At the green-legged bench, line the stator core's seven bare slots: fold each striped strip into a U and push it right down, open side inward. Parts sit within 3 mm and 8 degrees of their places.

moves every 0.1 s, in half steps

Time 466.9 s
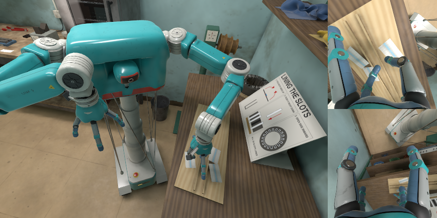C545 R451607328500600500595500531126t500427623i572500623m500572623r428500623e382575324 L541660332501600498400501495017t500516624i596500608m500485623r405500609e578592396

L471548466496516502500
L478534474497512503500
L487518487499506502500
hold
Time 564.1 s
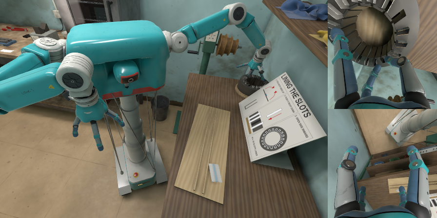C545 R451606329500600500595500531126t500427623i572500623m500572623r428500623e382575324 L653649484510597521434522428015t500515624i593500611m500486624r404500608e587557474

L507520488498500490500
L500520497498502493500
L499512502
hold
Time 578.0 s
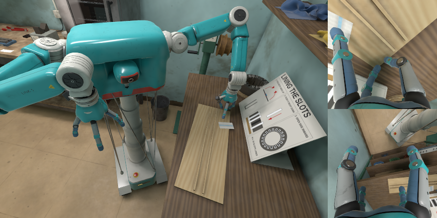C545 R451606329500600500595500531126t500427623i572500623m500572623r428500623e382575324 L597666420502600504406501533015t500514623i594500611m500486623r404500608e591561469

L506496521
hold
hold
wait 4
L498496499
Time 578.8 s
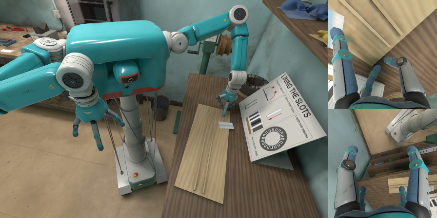C545 R451606329500600500595500531126t500427623i572500623m500572623r428500623e382575324 L598666423503600507406500533015t500514623i594500611m500486623r404500608e590560469

hold
hold
hold
Lt500512499i498500502m500493499r498500498
Li491500507
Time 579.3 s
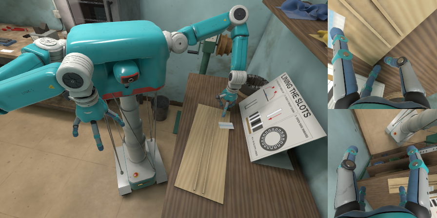C545 R451606329500600500595500531126t500427623i572500623m500572623r428500623e382575324 L598666422503600507406500533018t500516623i593500611m500485622r403500608e590560469

Lt500514500i490500507m500492500
Lt500511501i485500509m500490501
Li487500507m500489501
Li487500506m500490501
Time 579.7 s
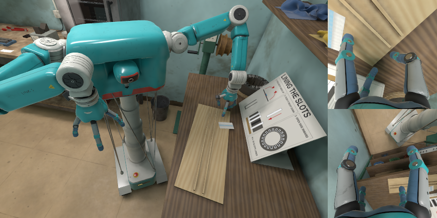C545 R451606329500600500595500531126t500427623i572500623m500572623r428500623e382575324 L598666422503600507406500533045t500532623i578500621m500474623r402500606e590560469

Lt500501500i489500505
Li491500503m500496500
Li493500502
Li495500501
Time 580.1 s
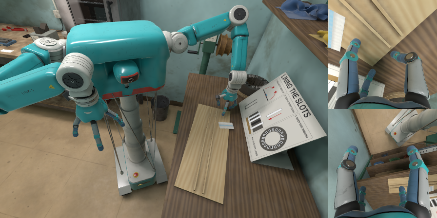C545 R451606329500600500595500531126t500427623i572500623m500572623r428500623e382575324 L598666422503600507406500533052t500533623i566500626m500467623r402500606e590560469

Li495500501
Li495500500
Li505500497
Li495500500
Li493500501
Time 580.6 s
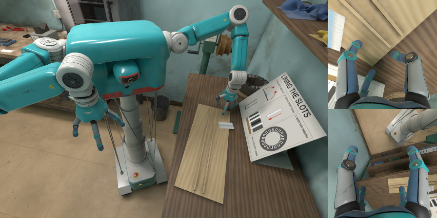C545 R451606329500600500595500531126t500427623i572500623m500572623r428500623e382575324 L598666422503600507406500533053t500533623i563500625m500467623r402500606e590560469

Li490500501
Li493500500
Li494500500
Li494500499
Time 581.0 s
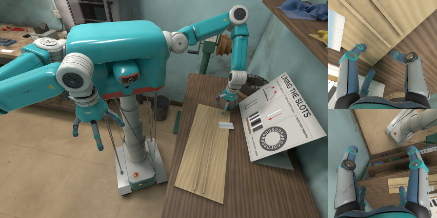C545 R451606329500600500595500531126t500427623i572500623m500572623r428500623e382575324 L598666422503600507406500533053t500533623i553500626m500467623r402500606e590560469

Li495500499
Li495500499
Li495500499
Li495500498
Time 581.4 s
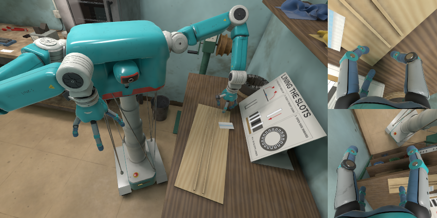C545 R451606329500600500595500531126t500427623i572500623m500572623r428500623e382575324 L598666422503600507406500533053t500533623i545500625m500467623r402500606e590560469

Li495500498
hold
L500498497500502500500t500504500i521500500m500496500r502500502
L496490473499520502500i553500487
L494480448496540502500
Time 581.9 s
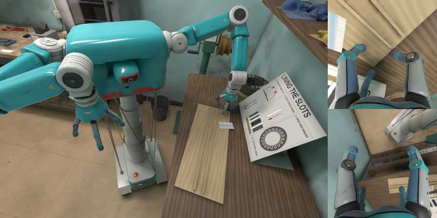C545 R451606329500600500595500531126t500427623i572500623m500572623r428500623e382575324 L597665420503600506408500539058t500536623i564500624m500464623r403500608e591561469

L492482425495556503500i531500485
L489492410495564503500i510500493
L489500410495564503500i505500496
L490504419496558505500
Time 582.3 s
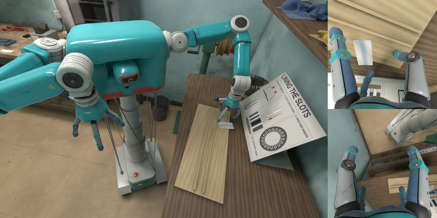C545 R451606329500600500595500531126t500427623i572500623m500572623r428500623e382575324 L595663402502600502433500575060t500537623i595500610m500463623r404500608e594572463

L492510434497548503500
L494514451497538503500
L495510475499522502500
L498502493
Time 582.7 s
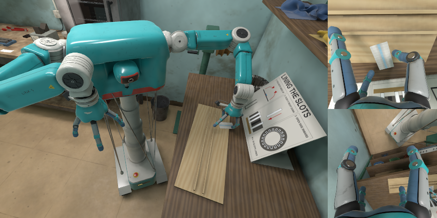C545 R451607329500600500595500531126t500427623i572500623m500572623r428500623e382575324 L594666391499600500457499590060t500537623i595500609m500463623r404500608e596581456

hold
hold
hold
L499516502504496501500
L499532502510492503500
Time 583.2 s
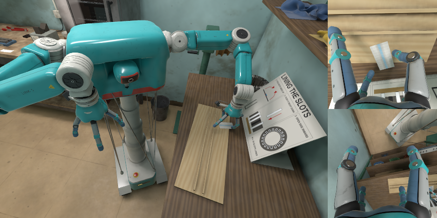C545 R451606329501600500595500531126t500427623i572500623m500572623r428500623e382575324 L594667391499600501456498590060t500537623i595500609m500463623r404500608e596582456

L499532502507494504500
L499520502503496503500
L499510502502488501500
L499502502502480501500
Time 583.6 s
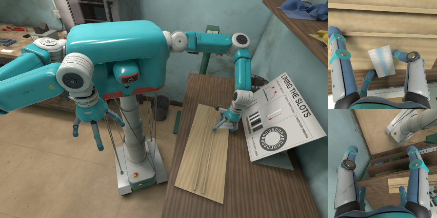C545 R451606329500600500595500531126t500427623i572500623m500572623r428500623e382575324 L594673391497600505451494587060t500537623i595500609m500463623r404500608e597587453

L497498500502474501500
L497498500500472500500
L499498502500468500500
L500498503500466500500
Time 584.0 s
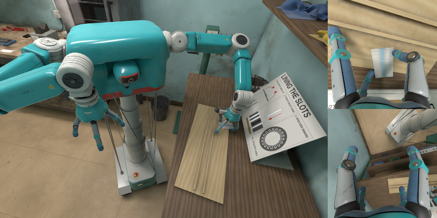C545 R451606329500600500595500531126t500427623i572500623m500572623r428500623e382575324 L593673391495600505434493575060t500537623i595500609m500463623r404500608e597587453

L502498504500464500500
L501498506500462500500
L499498507500462500500t500500499
L498498506500462500500
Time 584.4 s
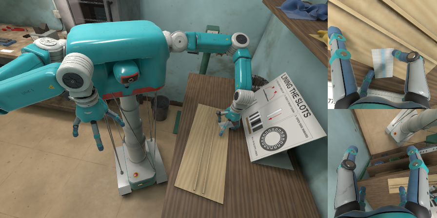C545 R451606329500600500595500531126t500427623i572500623m500572623r428500623e382575324 L594673392493600504416492553060t500537623i595500609m500463623r404500608e596587455

L498498506498464499500
L498498506498464499500
L498496506500464500500t500500501
L498496506500462500500
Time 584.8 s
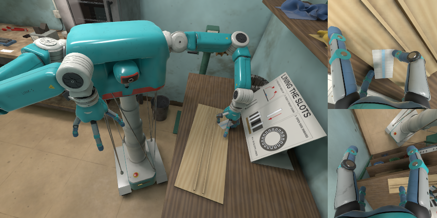C545 R451606329500600500595500531126t500427623i572500623m500572623r428500623e382575324 L593673393493600502405493532060t500537623i595500609m500463623r404500608e596586456

L498498506500462500500
L498498506500462500500
L496496505500466497500
L495496503499472494500
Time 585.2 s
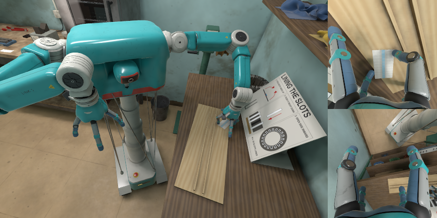C545 R451606329500600500595500531126t500427623i572500623m500572623r428500623e382575324 L593673394494600500400494501060t500537623i595500609m500463623r404500608e596584457

L495496503501474493500
L495496503501474493500
L495496503501476496500
L496498505501480498500
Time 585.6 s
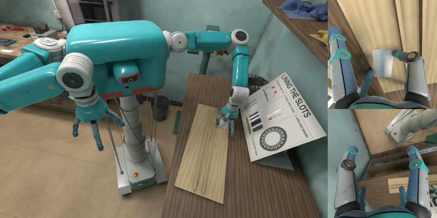C545 R451606329500600500595500531126t500427623i572500623m500572623r428500623e382575324 L592672394498600499402498482061t500537623i595500609m500463623r404500608e596584458

L496498505500480500500
L496498505500478500500m500502500
L495498506500474500500
L493498505500470500500m500504500
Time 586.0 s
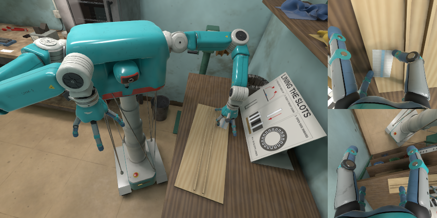C545 R451607329500600500595500531126t500427623i572500623m500572623r428500623e382575324 L592672394499600499406498466063t500537623i595500609m500460623r404500608e596584458

L496490505
L496482505502500501500m500505500
L497472503m500505499
L500470500m500501500
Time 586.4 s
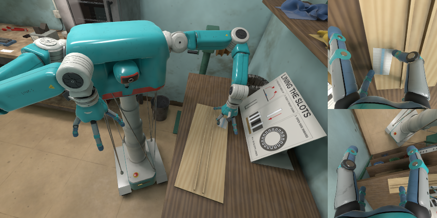C545 R451606329500600500595500531126t500427623i572500623m500572623r428500623e382575324 L591669395498600499408498461059t500537624i595500609m500464623r404500608e596581459

L500480500m500499500
hold
hold
hold
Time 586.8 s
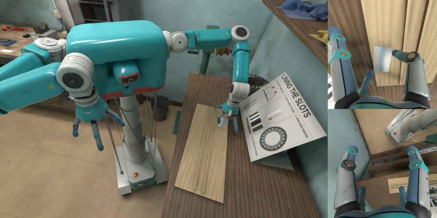C545 R451606329500600500595500531126t500427623i572500623m500572623r428500623e382575324 L591667395498600499408498461060t500537624i595500609m500464623r404500608e596580459

L497496495498522499500t500491500m500509500
L492494485498546499500t500487500m500512500
L488494480500558500500t500487500m500512500
L489494478501560498500t500488500m500513500
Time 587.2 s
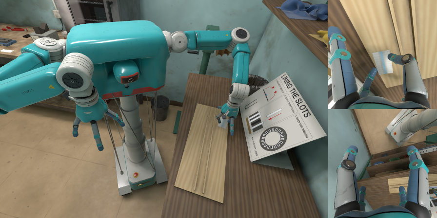C545 R451606329500600500595500531126t500427623i572500623m500572623r428500623e382575324 L589666391499600500400499493035t500524624i595500609m500475623r404500608e596582458

L491492480500562497500t500495498i500500499m500507498r501500501
L490492481498562499500t500486494i499500501m500519491r503500503
L488494483498558499500t500498499i501500499m500503499r501500500
L490494484498550499500t500490496i501500499m500514494r501500501
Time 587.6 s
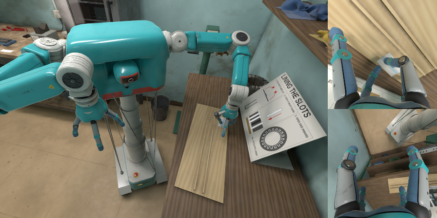C545 R451606329500600500595500531126t500427623i572500623m500572623r428500623e382575324 L587665387500600499407500536013t500514621i594500611m500487620r406500610e597584454

L495494491500530500500t500504503i502500498m500495504r499500499
L497496497500510500500t500497499m500504498
Re500498500 L499498502t500489495i499500501m500514492r501500501e501494496
L499498502500500500500t500504502i503500497m500495503r497500497
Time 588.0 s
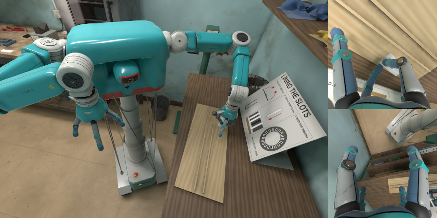C545 R451606329500600500595500531126t500427623i572500623m500572623r428500623e382575324 L587665386500600500410500544000t500507618i593500612m500496616r406500611e597585453

Lt500508504r497500497
Li503500497m500488506
Li502500498
Lr497500497
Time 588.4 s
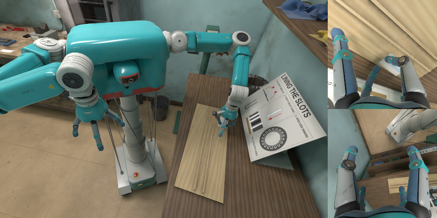C545 R451606329500600500595500531126t500427623i572500623m500572623r428500623e382575324 L587665386500600500410500545020t500517623i593500612m500484623r406500610e597584453

L500502503i502500498
L502522501
L500540500i502500498
L499536502i504500496
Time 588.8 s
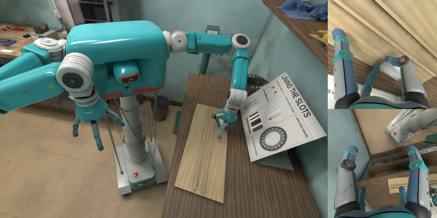C545 R451606329500600500595500531126t500427623i572500623m500572623r428500623e382575324 L587671386500600500410500544020t500517623i592500613m500483623r406500610e597587452

L500522503500500500500
L501508506
L504506508
L507506511502496501500
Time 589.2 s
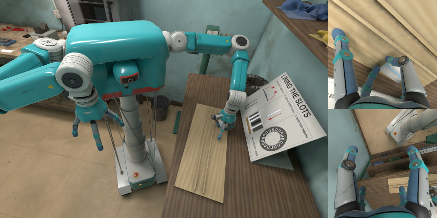C545 R451606329501600500595500531126t500427623i572500623m500572623r428500623e382575324 L587672386500600499410500544020t500517623i592500612m500483623r406500610e597588452

L510506516502492501500
L513504521501490498500
L514504524501490498500
L515504526501490498500m500498501
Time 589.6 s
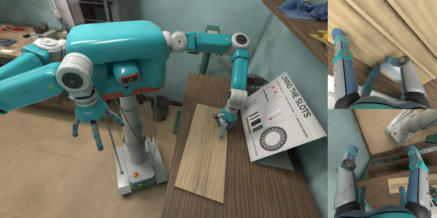C545 R451607329501600500595500531126t500427623i572500623m500572623r428500623e382575324 L589672389500600499407500538018t500516623i592500612m500484622r406500610e597587454

L516504531502490501500
L518504538502490501500
L519504547501492498500m500497502
L520504558501494498500
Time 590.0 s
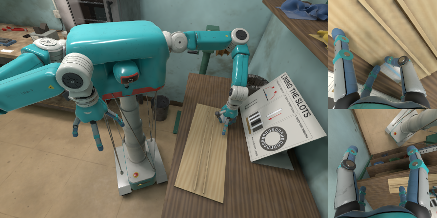C545 R451607329501600500595500531126t500427623i572500623m500572623r428500623e382575324 L592672395500600499405500532018t500516623i592500612m500484622r406500610e596583458

L522504565502496501500t500502501
L519504562502496501500m500496502
L515504551
L511504540t500502501
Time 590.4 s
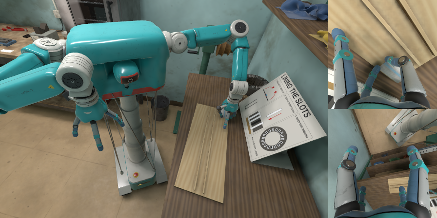C545 R451606329501600500595500531126t500427623i572500623m500572623r428500623e382575324 L596672406500600499405500530018t500516623i592500612m500485623r406500610e595575464

L508504530m500495502
L505504522
Lt500503501
L500496510m500495502
